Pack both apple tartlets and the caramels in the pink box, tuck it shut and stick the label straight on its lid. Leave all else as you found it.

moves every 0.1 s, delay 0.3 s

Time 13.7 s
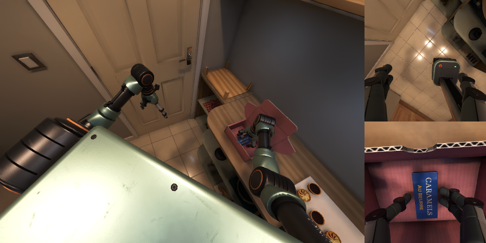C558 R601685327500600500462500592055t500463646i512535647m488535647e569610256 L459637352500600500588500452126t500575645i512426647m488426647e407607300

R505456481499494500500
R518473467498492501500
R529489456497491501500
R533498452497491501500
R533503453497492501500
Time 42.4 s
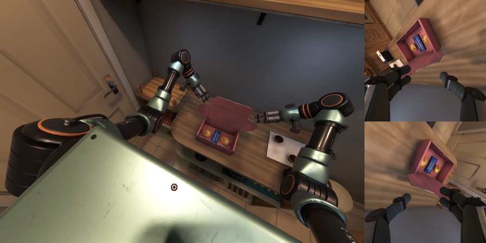C558 R600629331449582527414451487057t500462646i512537646m488537646e590605250 L527629370551582473463549579058t500538646i512463647m488463647e464606317

R477534510499501500500 L521534486499499501500
R480527509498503501500 L518528488498496501500
R486516504495508502500 L511516491495491502500
R493505500492513504500 L504505494492486504500
R496497497491516505500 L499497495491484505500
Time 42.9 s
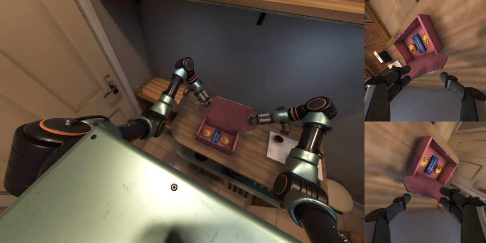C558 R595638333449582527414451487057t500462646i512537646m488537646e585608251 L532638367550582473462549578058t500538646i512463647m488463647e468609313

R496497494490517506500 L498497493490483506500
R495498493490517505500 L498498492490484506500
R494498494489517505500 L499498491489484505500
R492498495490516505500 L500498491490484505500
R489499495490515506500 L501498489490484505500t500499500
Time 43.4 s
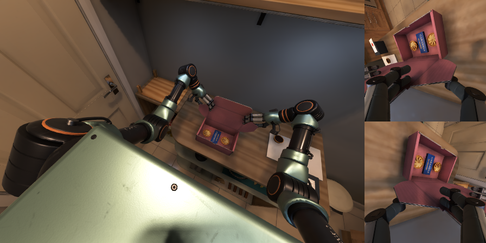C558 R591642334449582527418445513058t500462646i512537646m488537646e582610250 L535642363551582474443555561058t500539646i512463647m488463647e469611309

R484499494494511505500 L504498484492488502500
R479499493498506506500m500502501 L507499479494494499500t500498500m500498500
R475498496502502508500t500502499 L511498477495498493500t500497499
R474497500505500511500t500501499i500496500m500496500 L515497478494500489500t500499500i500504500m500504500
R475496506507500513500t500501500i500489501m500488500 L518496483493500487500t500499500i500507500m500507500
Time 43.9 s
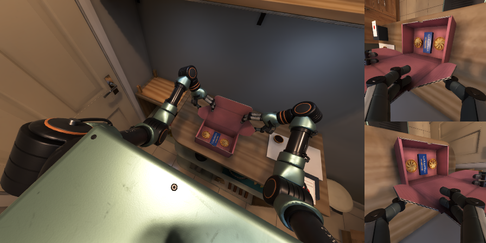C558 R587642332449582527430443542059t500460646i512537646m488536646e579613248 L535642359551582473425558534059t500540646i512463647m488464647e469614306

R480492508507500512500t500507500i500496500m500496499 L518493489494500488500t500493499i500504499m500504499
R491480501503500506500 L505480494497500494500t500492499
R502466491500501500500t500511499i500499499m500500499 L492466496500499500500t500491499i500501499m500501499
R506464489496506500500t500509499m500498499 L488464498498494504500t500493500i500502500m500502500
R504470491493513503500i500497500m500497500 L491470498493487504500t500494500i500503500m500503500
